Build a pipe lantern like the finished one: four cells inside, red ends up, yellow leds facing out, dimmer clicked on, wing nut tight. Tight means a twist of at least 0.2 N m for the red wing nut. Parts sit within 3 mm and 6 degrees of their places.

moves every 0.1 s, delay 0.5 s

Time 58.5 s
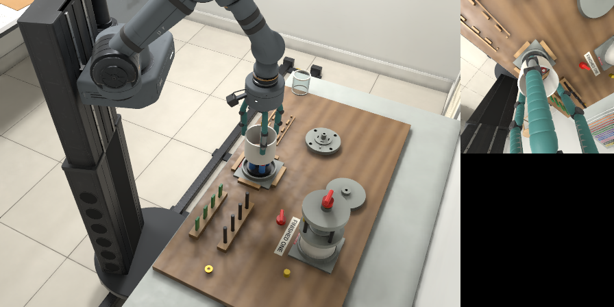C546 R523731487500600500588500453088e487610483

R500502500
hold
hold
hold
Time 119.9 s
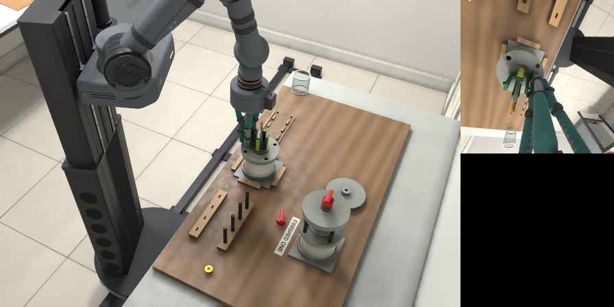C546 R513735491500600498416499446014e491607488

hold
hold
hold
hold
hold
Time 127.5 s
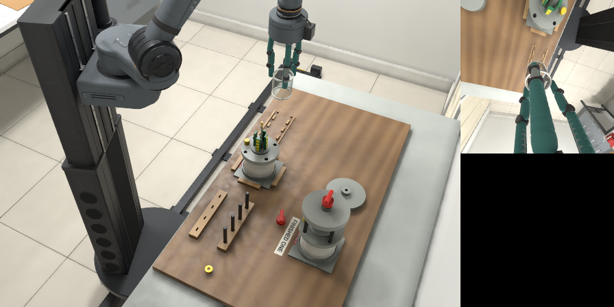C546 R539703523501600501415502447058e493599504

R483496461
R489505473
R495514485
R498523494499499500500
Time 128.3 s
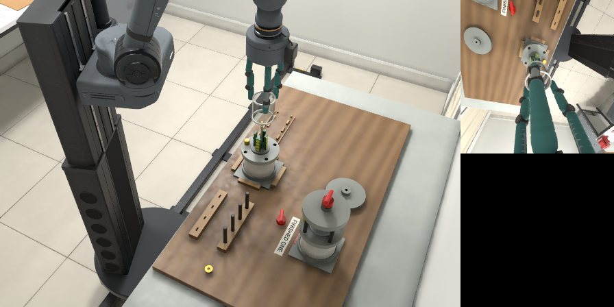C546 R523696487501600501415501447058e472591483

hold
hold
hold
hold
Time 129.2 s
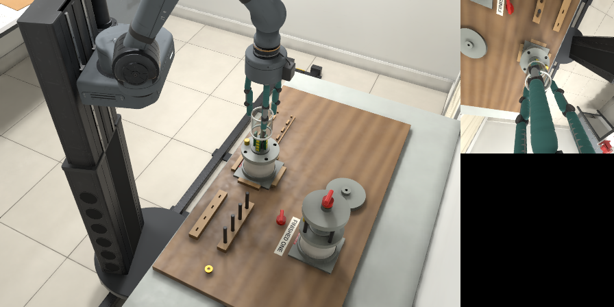C546 R523708487501600500416501446058e479594483

R500525499
R500521500
R500516500
R499511500
R499508500
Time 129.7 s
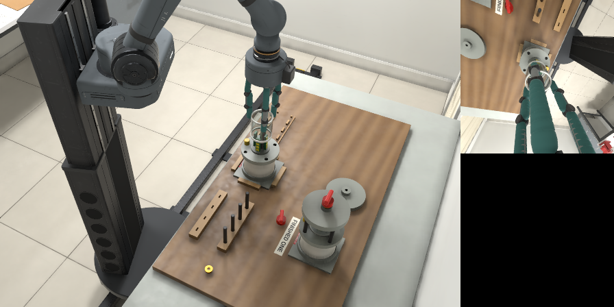C546 R523711487500600501416501446058e480596483

R500504500
hold
hold
R500500500
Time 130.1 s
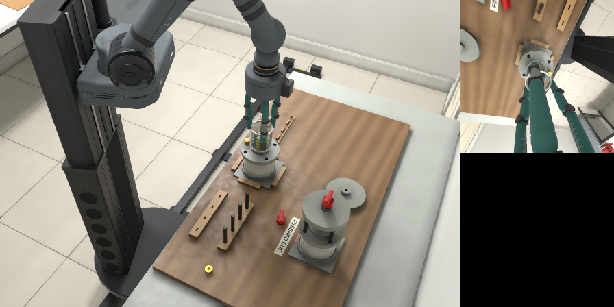C546 R523721486500600501416501446058e486601483

R500500500500500500510
hold
hold
hold
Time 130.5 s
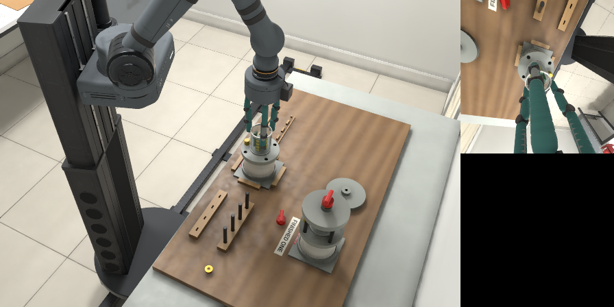C546 R523723486501600501416501446058e487602483

hold
hold
R500489500
R500475499
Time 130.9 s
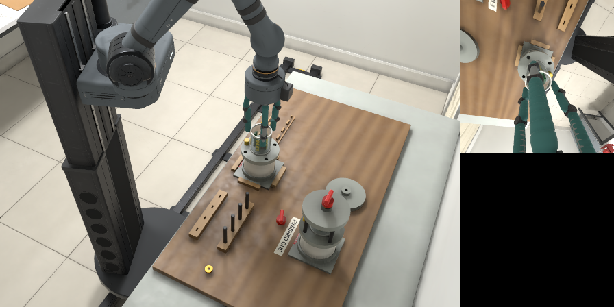C546 R523723486501600501416501446068e487602483

R501463494
R502458488500500500460
R502464477500500501460
R502476466500501501460
R499493456500501500460
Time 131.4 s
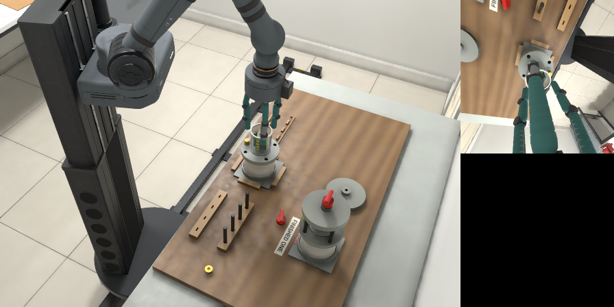C546 R523719486501600501416501446068e486601483

R495508451499501500465
R489520452
R486528456
R483533461
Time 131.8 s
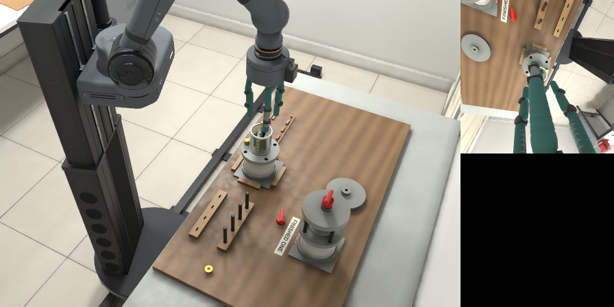C546 R523703479501600501416502446060e476594480

R481536465e502517475
R479538470
R479539474499501500500
R484538482
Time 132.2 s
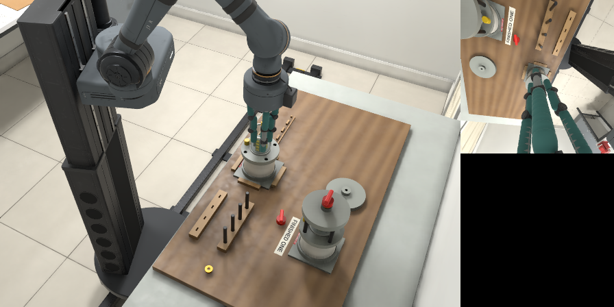C546 R520708459501600501415501447025e475596471

R490534489
R495526495
R498519499
R500510501
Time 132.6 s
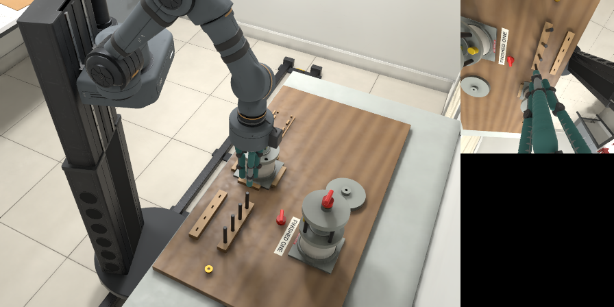C546 R511724444500600501415501448021e477603460

hold
hold
hold
hold
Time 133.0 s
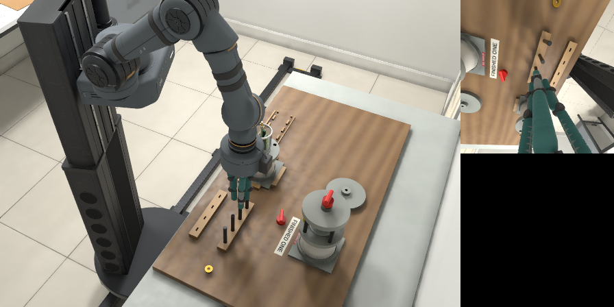C546 R507738439500600501414500448021e481612452

R500505500
R500510500
R500511500
R500510499
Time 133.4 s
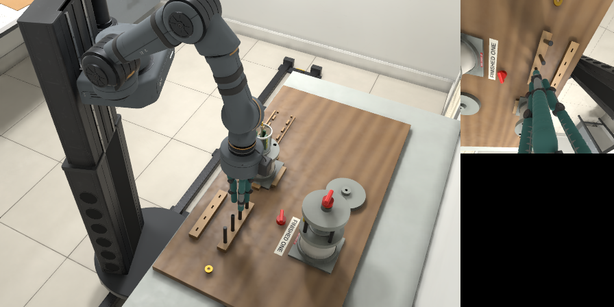C546 R507740440500600500415500448021e483614452

hold
R499501500
hold
R500500500500500500479
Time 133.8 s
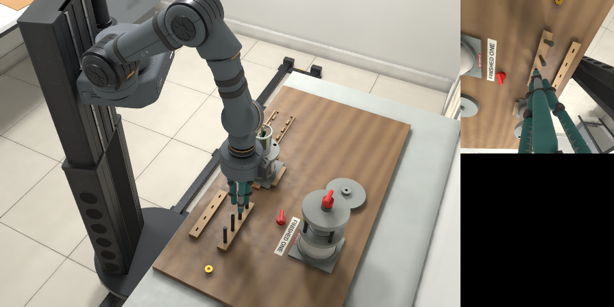C546 R507742440500600500415500448021e484615452

hold
hold
hold
hold
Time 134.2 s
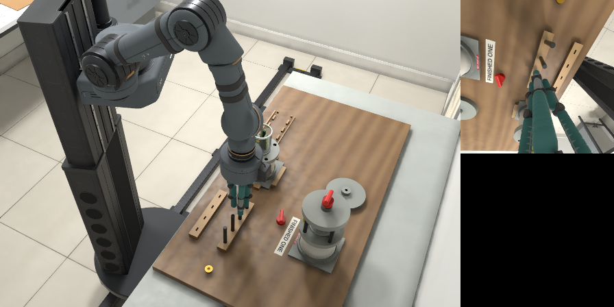C546 R507744439500600500415500448021e485617451

hold
hold
hold
hold
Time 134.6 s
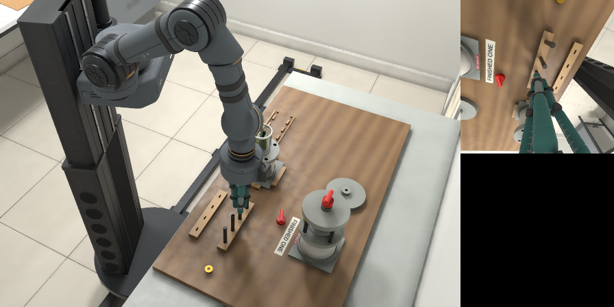C546 R507744439500600500414500448009e485617451

hold
R500491500
R501481501
R506475503500499500500
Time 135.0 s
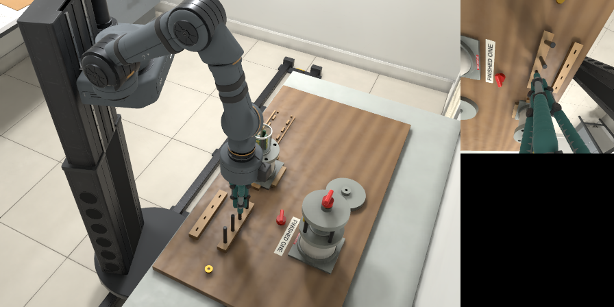C546 R507744439500600500415500448008e485617451

R513473507500498500500
R522472513500495500500
R528472519500492500500
R529472525500491501500
R527473531500491501500
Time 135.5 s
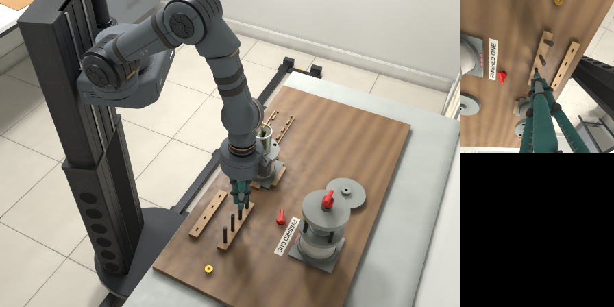C546 R507739440501600500415501448008e483614452

R522475537500491500500
R516478540500491500500e498490525
R508484542501491500500
R502491541501492500500
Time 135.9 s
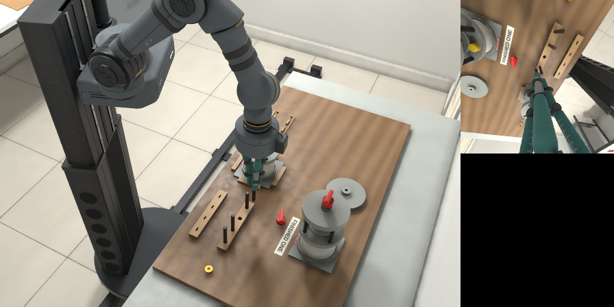C546 R517726446501600500420501440008e483607459

R499500533501495500500
R498508522
R498513510
R499513502
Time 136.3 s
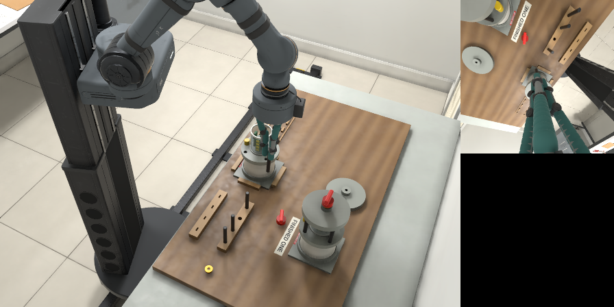C546 R526716463501600499429500430008e484602470

R500508500
R500503500
hold
hold
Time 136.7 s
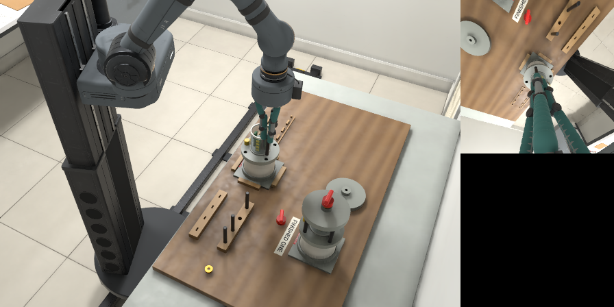C546 R526717476500600500434500425008e485600477

hold
hold
hold
R500500500499500500500
R500501500498500499500
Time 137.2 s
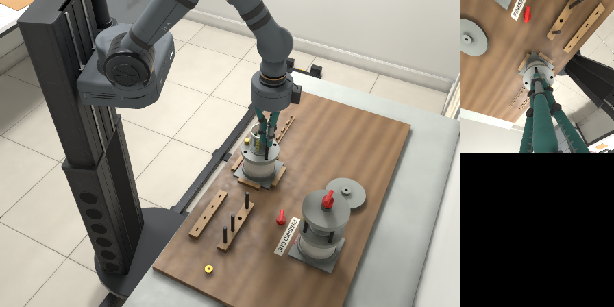C546 R526720476501600500433501425008e487602477

R500504500
R500507500
R500508500
R500508500
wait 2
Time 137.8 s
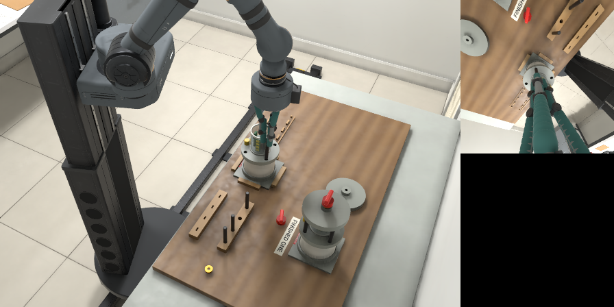C546 R526720476501600499433500425008e487602478

hold
R500500500500500500510
R500500500500500500507
hold
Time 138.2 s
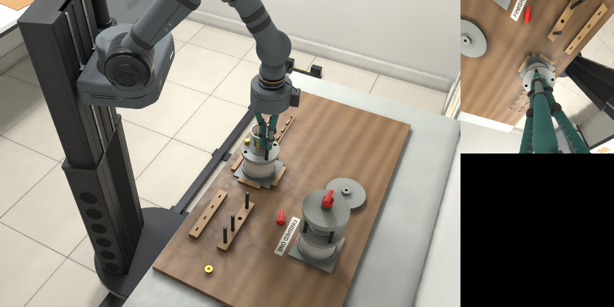C546 R526723476501600499433500425008e489603478

hold
hold
hold
hold
hold
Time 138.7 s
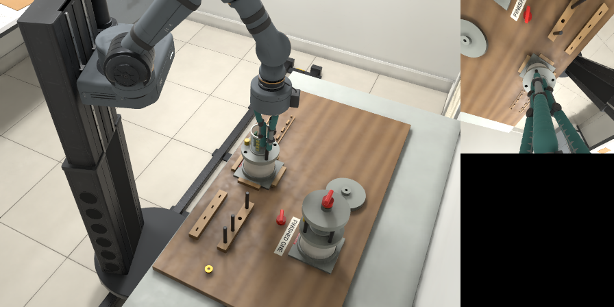C546 R526723476501600499433500425008e489603478

hold
R500491500
R499482499
R497482495500499500500
R494487490500498501500
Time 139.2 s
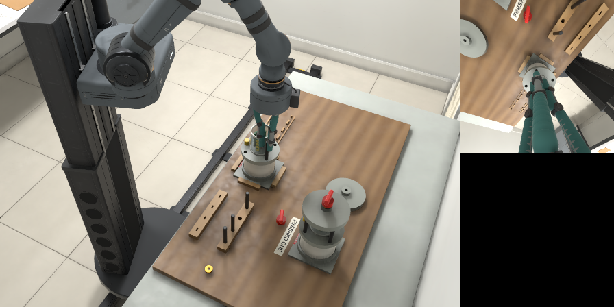C546 R526723476501600499433500425015e489603478

R490497479500496501500
R486507470501494500505
R482516464501492500500
R481522462501491500500
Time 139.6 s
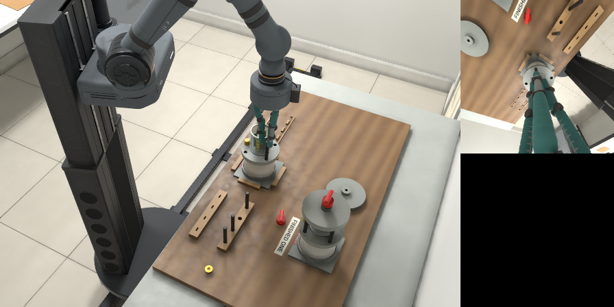C546 R526718475502600499434500425015e486601478

R482526465500491500500
R484529469500491500500
R490530479500494500500e506521481
R495528489500497500500
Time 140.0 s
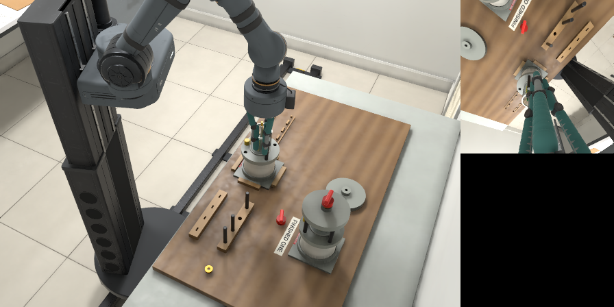C546 R521718465501600500439500421018e482600473

R498522496
R500516499
R500508500
hold
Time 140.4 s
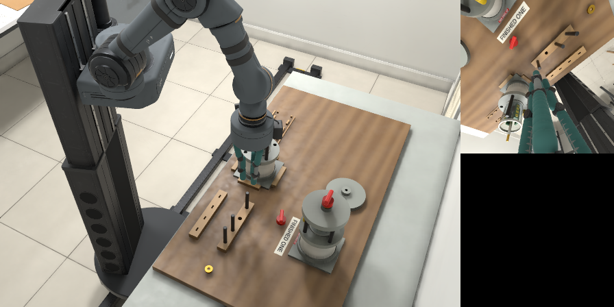C546 R513731450501600501450501413020e482606462

hold
R500500501
hold
hold
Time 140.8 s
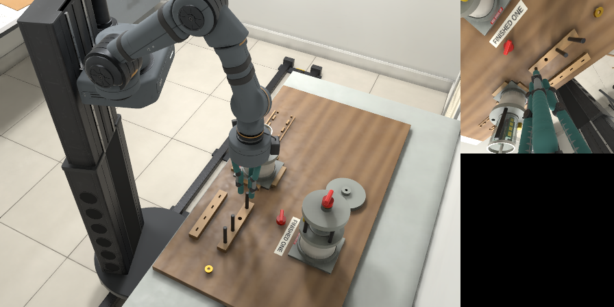C546 R512740449500600501452501412020e486613458

hold
R500505500
R500510500
R501512500
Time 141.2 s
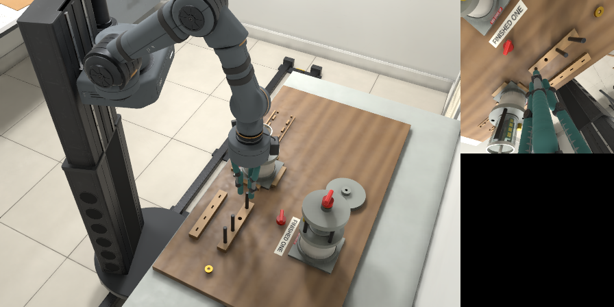C546 R512740449501600501452501412020e486613458

R500510500
R500505500
hold
hold
R500500500499500500479
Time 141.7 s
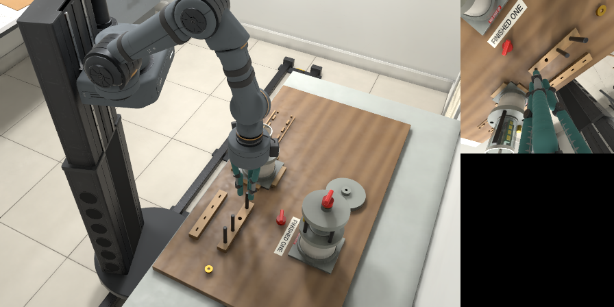C546 R512742449501600501452501412020e488615458

hold
hold
hold
hold
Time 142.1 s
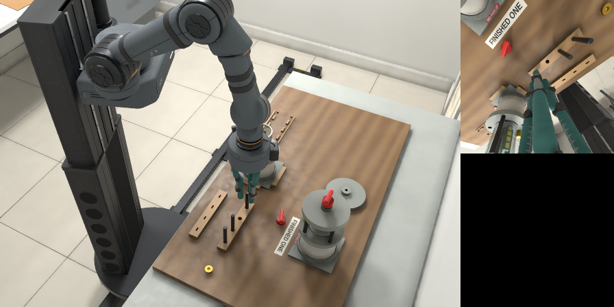C546 R512745449501600501452501412020e489617457

hold
hold
hold
R500490500
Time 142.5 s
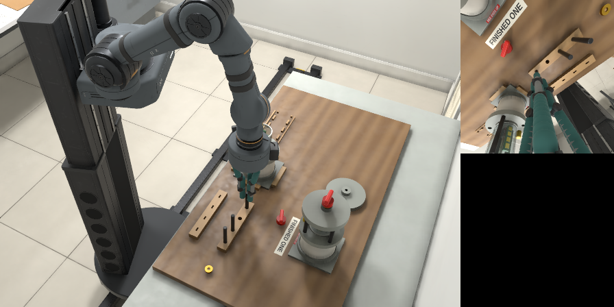C546 R512745449501600500452500412009e489617457

R500479501
R499472508500498500500
R498470516500495500500
R498469528500492501500
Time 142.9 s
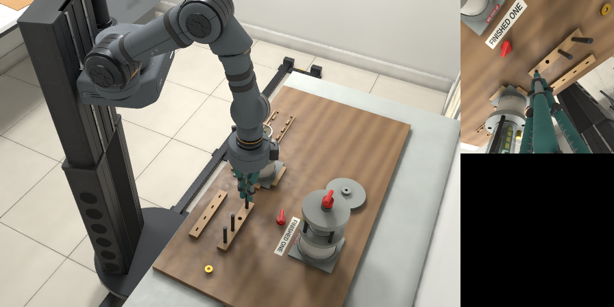C546 R512745449501600500452500412008e489617458

R498470537501489501500
R498472542501488501500
R497475543501488501500
R498479541500490501500
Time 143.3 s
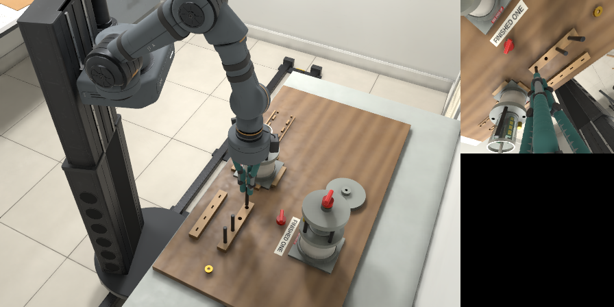C546 R512737450501600500453500412008e485611460

R500484536501492500500
R502492527501494500500
R503500518
R503507509
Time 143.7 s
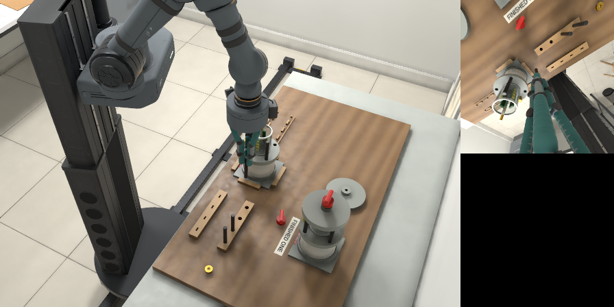C546 R511723465501600500467500406008e479600471

R502511502e508507501
R500508500e502507499
R499503500
hold
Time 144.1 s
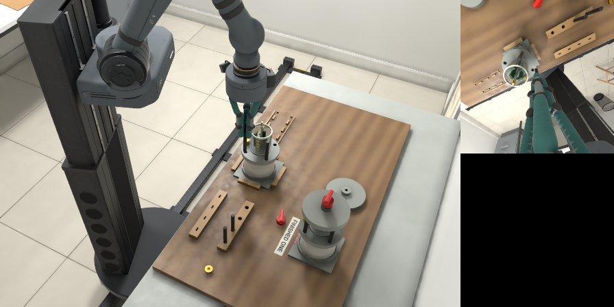C546 R511716481501600500479500402008e475595480

hold
hold
hold
hold
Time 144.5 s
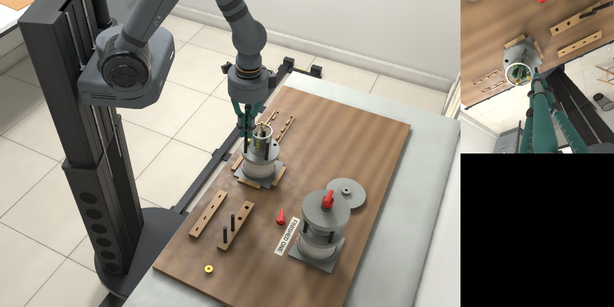C546 R512720483500600500480500402008e478598481

R500503499501500501500
R501507499
R501509500
R500509501
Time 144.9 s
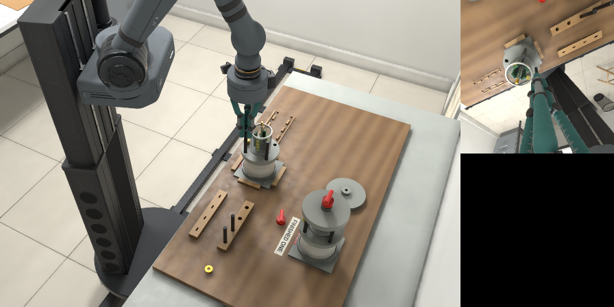C546 R512720483501600500480501402008e477598481

R500510501
R500510500
hold
hold
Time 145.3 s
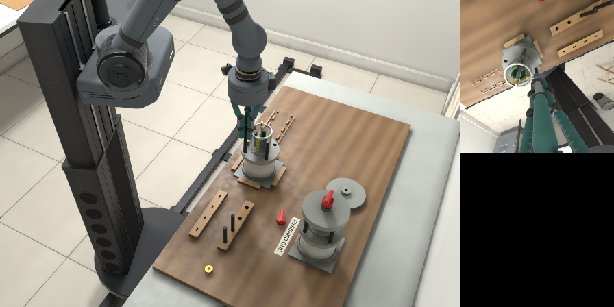C546 R512721483500600501480501402008e479599480

R500506500
R500504500
R500503500
hold
